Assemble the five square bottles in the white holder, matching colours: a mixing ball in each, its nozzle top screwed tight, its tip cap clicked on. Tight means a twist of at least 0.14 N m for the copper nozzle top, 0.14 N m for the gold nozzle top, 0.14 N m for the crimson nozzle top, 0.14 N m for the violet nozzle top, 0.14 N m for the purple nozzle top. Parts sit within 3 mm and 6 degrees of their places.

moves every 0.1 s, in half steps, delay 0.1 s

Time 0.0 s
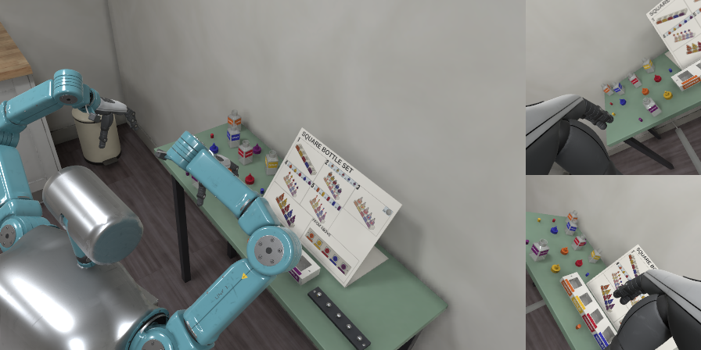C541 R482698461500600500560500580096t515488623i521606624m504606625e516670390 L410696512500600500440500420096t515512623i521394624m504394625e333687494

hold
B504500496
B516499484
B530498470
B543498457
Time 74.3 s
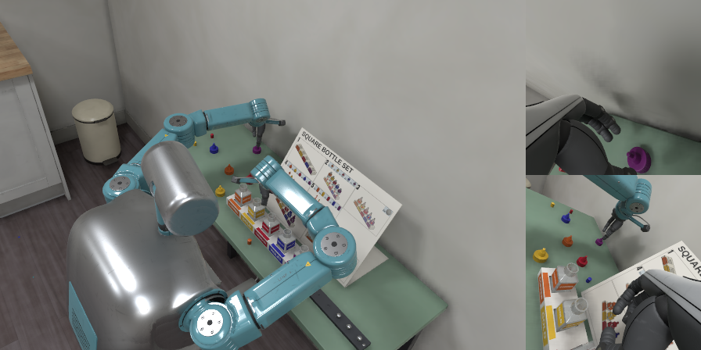C541 R520735491500600501528499596011t517528607i517566608m507543574e552692407 L513758597500600499509499400047t515484624i523422625m506422625e448712541

R558510409e535506403
R558518409498504500500e528512400
R558522409498506500500
R558526411
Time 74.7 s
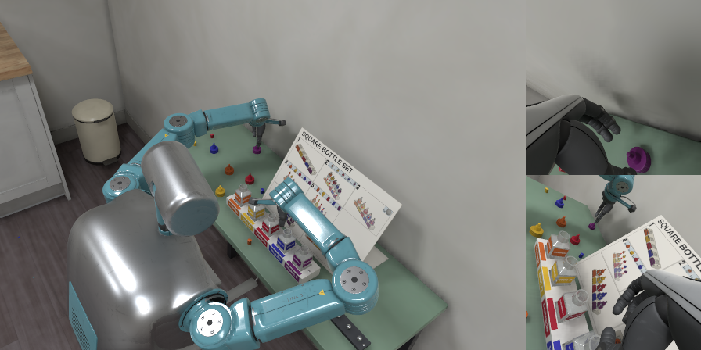C541 R533737472500600501531499595011t517528607i517566608m507543574e560694386 L513758597500600499509499400047t515484624i523422625m506422625e448712541

R556530412498504498500
R556530412498506498500
R557532414498506500500
R555536414500504500500
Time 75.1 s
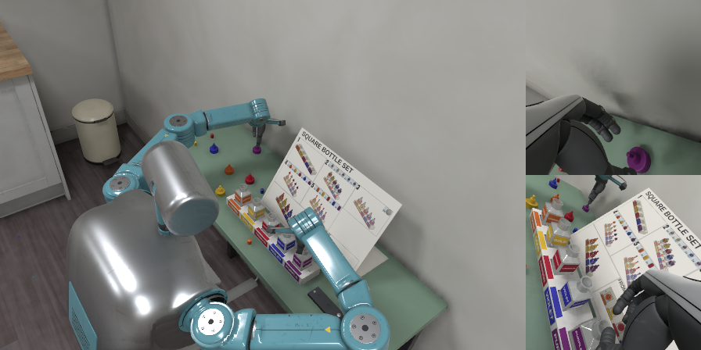C541 R545743452500600500535500594011t517528607i518566608m507543574e562701363 L513758597500600499509499400047t515484624i523422625m506422625e448712541

R555540414500504500500e473532395
R555540414498504500500
R553540416498506500500
R553544418
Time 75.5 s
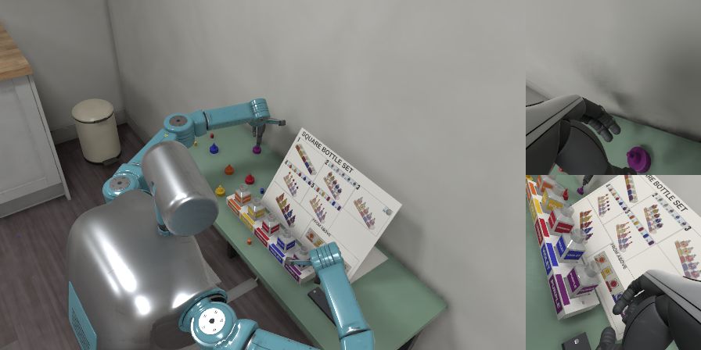C541 R557752434500600500538500593011t517528607i518566608m507543574e557709341 L513758597500600499509499400047t515484624i523422625m506422625e448712541

R550544425500504500500
R543542432500504500500
R534534448498504500500
R522526464
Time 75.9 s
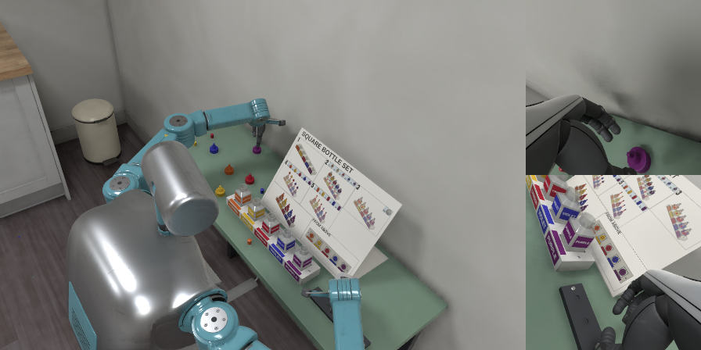C541 R567761418500600500541500591011t517528607i518566608m507543574e547715325 L513758597500600499509499400047t515484624i523422625m506422625e448712541

R513514482500502498500
hold
hold
hold
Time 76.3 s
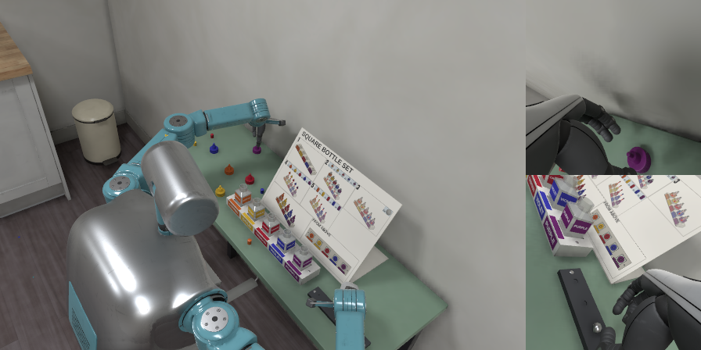C541 R569763415501600500542500591011t517528607i518566608m507543574e544716322 L513758597500600499509499400047t515484624i523422625m506422625e448712541

hold
R498512502
R498524502500500502500
R498532500
R500532500
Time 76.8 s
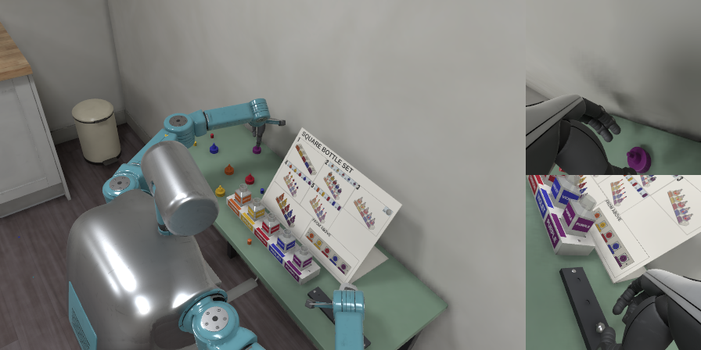C541 R569766415500600500542500591011t517528607i517566608m507543574e545717322 L513758597500600499509499400047t515484624i523422625m506422625e448712541

R500526500
R500518500
R500510500
hold
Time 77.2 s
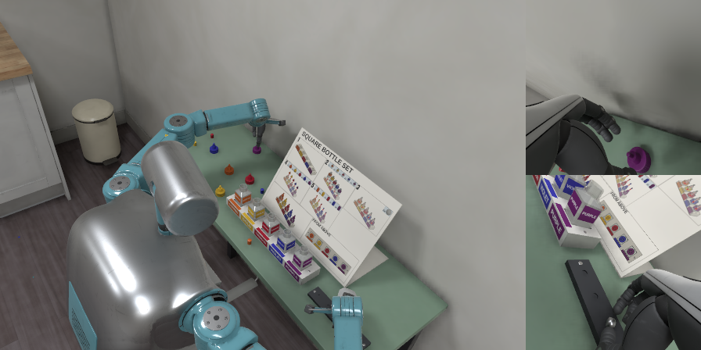C541 R569771415500600500542500591011t517528607i518566608m507543574e545718322 L513758597500600499509499400047t515484624i523422625m506422625e448712541

hold
hold
R500500500t500505500i500495500
R500502500
Ri501495500
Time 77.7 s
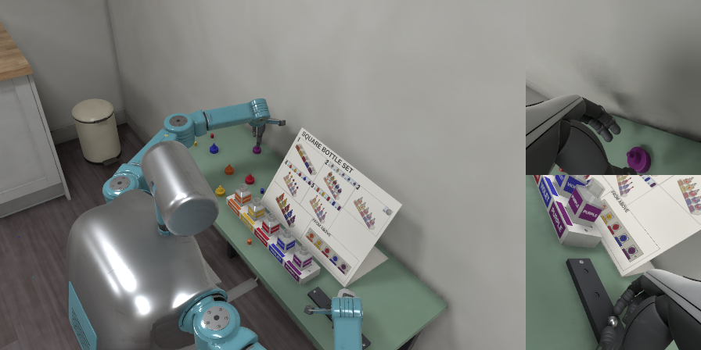C541 R569772415500600500542500591007t517531607i518563608m507543574e545718322 L513758597500600499509499400047t515484624i523422625m506422625e448712541

Ri501495500
Ri501495500
Rt501497499i500499499
Rt501500498i500499498m500500499
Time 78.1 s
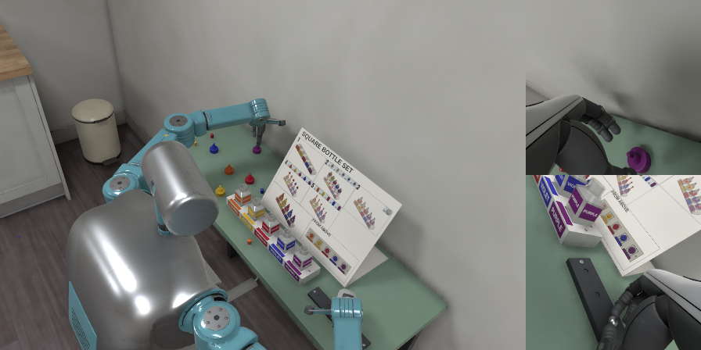C541 R569772415500600500542500591003t517533607i519559608m507543574e545718322 L513758597500600499509499400047t515484624i523422625m506422625e448712541

Rt500502498i500498498m500500497
Rt500503499i500497499
Rm500500497
Ri500496499m500500497
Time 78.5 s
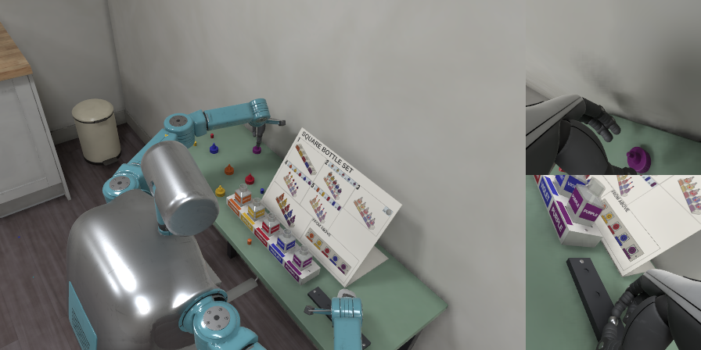C541 R569772415500600500542500591002t518533606i518558607m507543571e545718322 L513758597500600499509499400047t515484624i523422625m506422625e448712541

R500498500t500502499i501496499m500500497
R500490500m500500497
R500482500t500502499m500500497
R498472502
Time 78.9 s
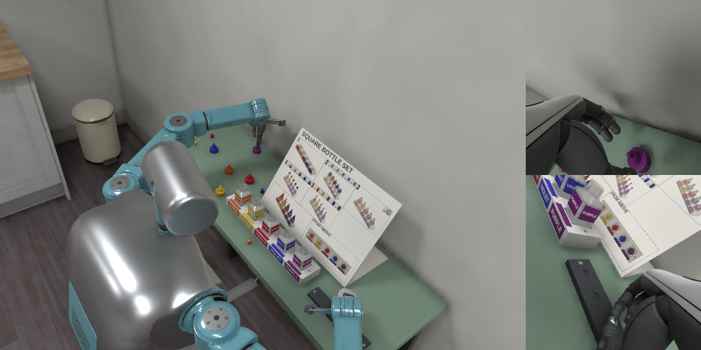C541 R569771415500600500542500591002t518534606i519558608m507544568e545718322 L513758597500600499509499400047t515484624i523422625m506422625e448712541

R495464507m500501498
R489456518
R483452529
R475450543e531478539
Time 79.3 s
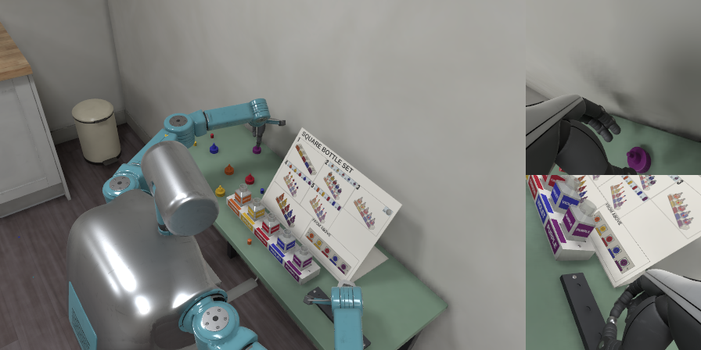C541 R567763418500600500542500591002t518534606i519558608m507544565e546717323 L513758597500600499509499400047t515484624i523422625m506422625e448712541

R465452557 Le502494500
R457454568
R450456577
R447460584
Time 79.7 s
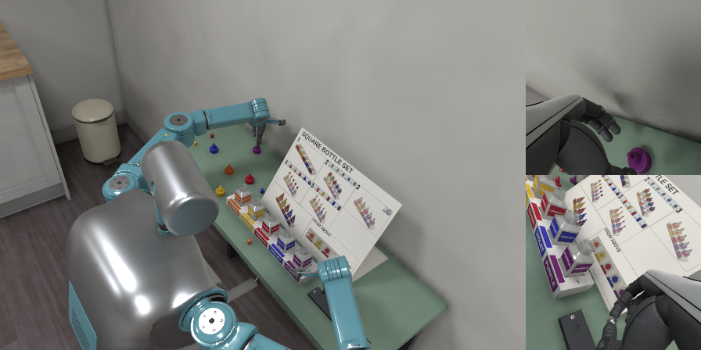C541 R559752431500600500542500591002t518534606i519558608m507545565e553710333 L513757597500600500509500400047t515484624i523422625m506422625e448711541

R448464590
R444468590500498500500
R442472589
R442476591
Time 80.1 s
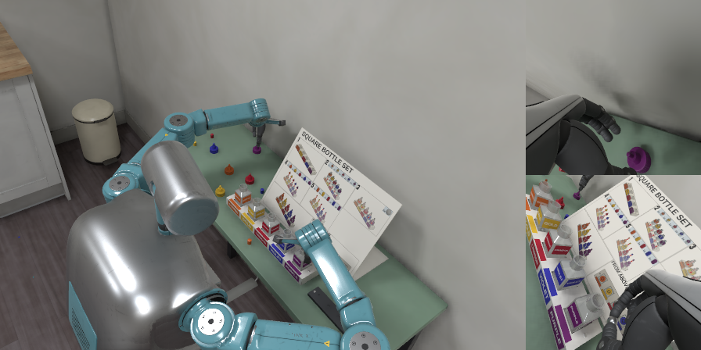C541 R547745450500600500541500591002t518534606i519558608m507545565e561703355 L513758597500600499509499400047t515484624i523422625m506422625e448712541

R444480592
R442484593e490468613
R442488591e481470608
R444498588e477482603
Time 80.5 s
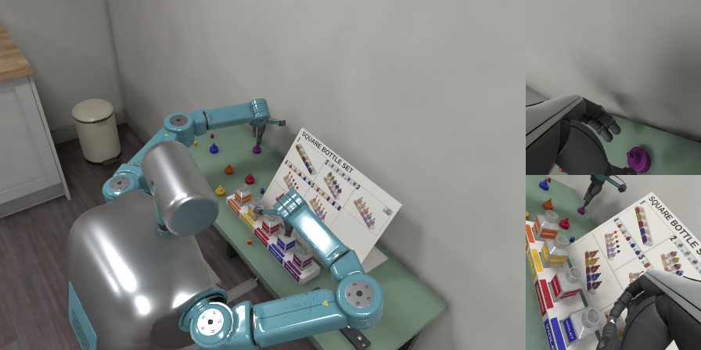C541 R535741469500600499541501591002t518534606i519558608m507545565e562697380 L513758597500600499509499400047t515484624i523422625m506422625e448712541

R449506581e473494596
R458520566e478506575
R471532547e483510554
R486534525e491512530
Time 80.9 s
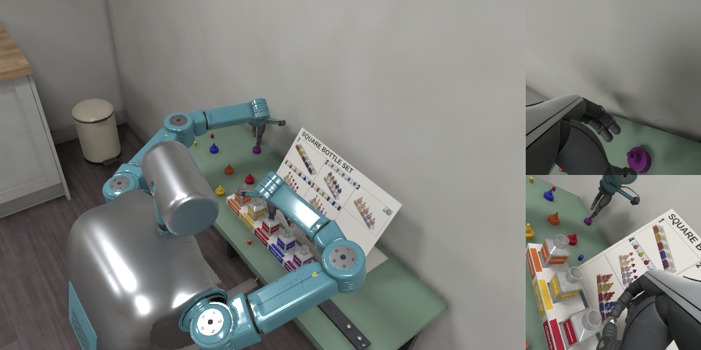C541 R525743485500600499541501591002t518534606i519558608m507545565e556695400 L513758597500600499509499400047t515484624i523422625m506422625e448712541

R493528509e498516514
R498516500
R500506500
hold
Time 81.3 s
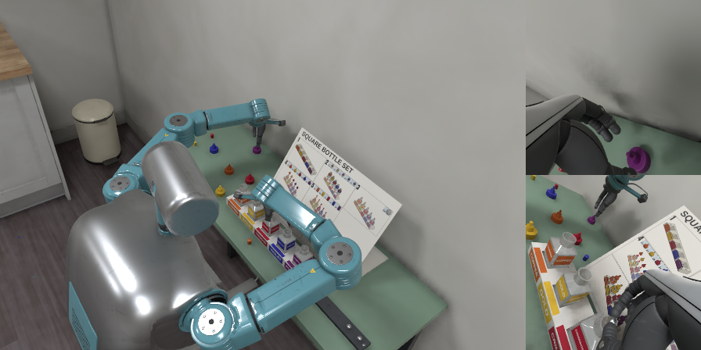C541 R524748487500600500541500591002t518534606i519558608m507545565e555697404 L513758597500600499509499400047t515484624i523422625m506422625e448712541

hold
R500502500t500501499i500497498
Rt500501500i500499500
R500502500t500499500i500501500
Rt500498500i500501500
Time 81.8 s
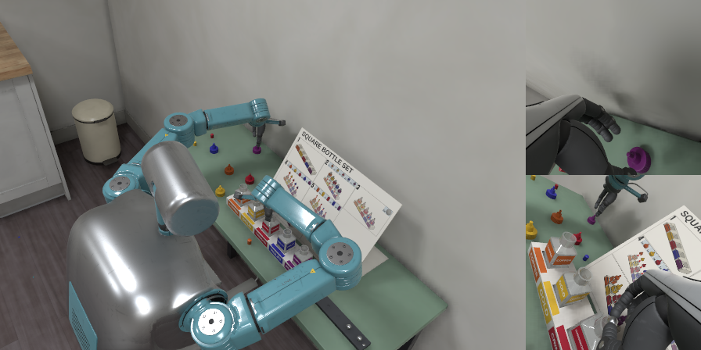C541 R523749487500600500541500591002t518534606i518558608m507545565e556698404 L513758597500600499509499400047t515484624i523422625m506422625e448712541

Rt500498500i500502500
Rt500497500i500502500
Rt500496500i500506499m500500501
Rt500497500i499505500m500499505
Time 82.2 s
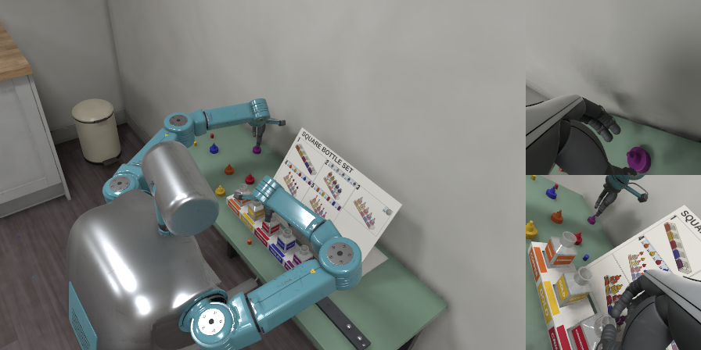C541 R523749487500600500541500591007t518530606i518561608m507545565e556698404 L513758597500600499509499400047t515484624i523422625m506422625e448712541

Rm500499507
R502498500i499501500
R502486498m500500504
R501470496
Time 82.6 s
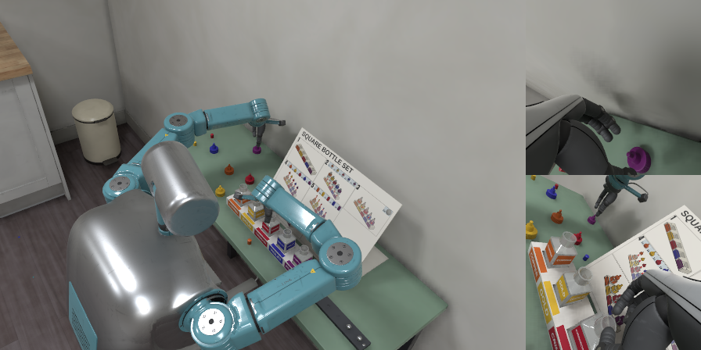C541 R524749487500600500541500591011t518528606i518565608m507543572e556698404 L513758597500600499509499400047t515484624i523422625m506422625e448712541

R510460484
R521456468
R537468443
R548482423e526498411
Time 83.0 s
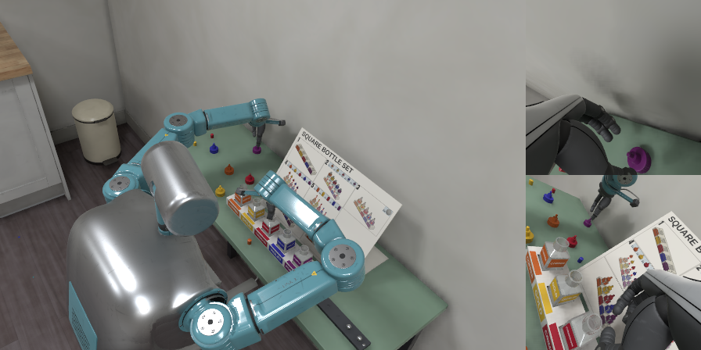C541 R526741484500600500541500591011t518528606i517565608m507543574e556695400 L513758597500600499509499400047t515484624i523422625m506422625e448712541

R555498414e524508401
R556510412e521516391
R558520409
R558524409
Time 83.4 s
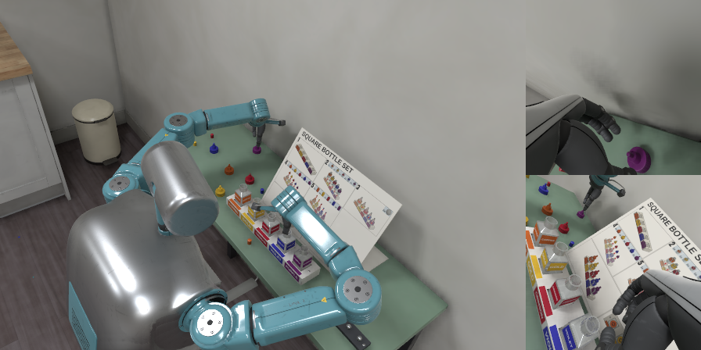C541 R537740466500600501541500591011t518528606i517565608m507543574e562696379 L513758597500600499509499400047t515484624i523422625m506422625e448712541

R556528412
R555530414
R555530414
R555532414
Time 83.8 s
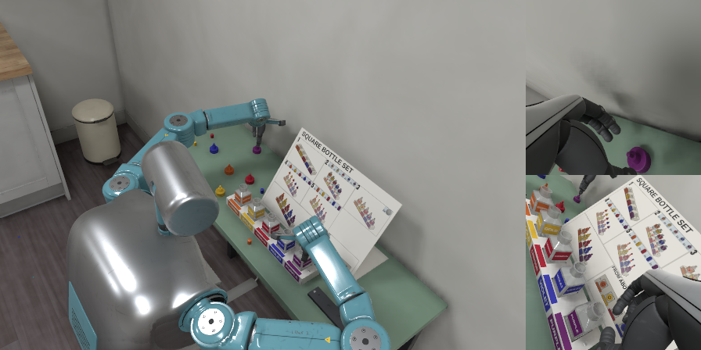C541 R549745447500600500541500591011t518528606i517565608m507543574e561704355 L513758597500600499509499400047t515484624i523422625m506422625e448712541

R555534414498502500500
R555536414
R555538414
R555540416
